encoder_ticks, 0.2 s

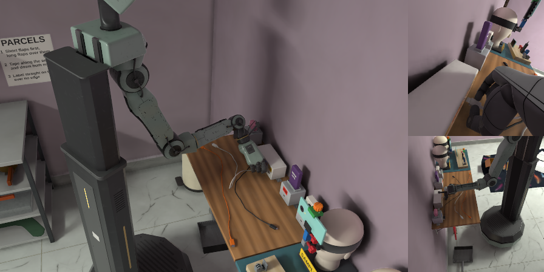R joints 18 16 81 -41 -88 104, 560 -304 18, 25 -16 -96, -47 -88 3, 4, tips 23 38 129, 24 69 131, 8 54 76, -14 51 67. Torso joints 672. Base. Camera -644 -1002 1244, 60 53 -60, 67 -74 2
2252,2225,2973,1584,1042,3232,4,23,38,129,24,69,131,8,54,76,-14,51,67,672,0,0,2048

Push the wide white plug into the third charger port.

2254,2230,2967,1585,1048,3228,0,24,42,127,25,65,129,8,53,76,-14,51,67,672,0,0,2048
